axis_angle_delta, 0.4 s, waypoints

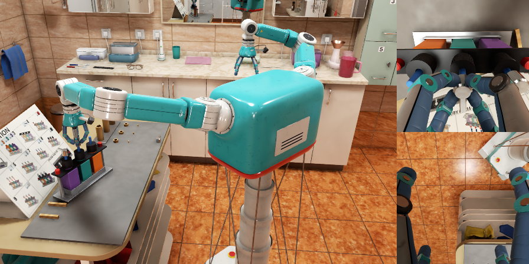R 390 -299 319, 0 0 -100, 0 100 0, 126, tips 0 -73 123, 72 0 123, 0 72 123, -72 0 123. L 432 583 208, 0 1 -100, -92 39 1, 15, tips 0 13 123, 14 0 123, 0 -15 123, -15 0 123. Base. Camera -766 980 868, 68 -57 -47, -64 -77 0

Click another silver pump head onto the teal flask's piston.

right position: 0.0 0.0 0.0; rotation: -0.33 0.94 -0.09 0.1; index: 0.0 0.0 0.0; ring: 0.0 0.0 0.0
left position: -0.1 0.0 -1.2; rotation: -0.08 0.99 -0.09 0.2; gripper: 0.0; thumb: 0.0 -2.3 -1.6; index: -3.1 0.0 -2.3; middle: -0.1 3.3 -2.4; ring: 3.2 0.0 -2.4
base: 0.0 0.0 0.0
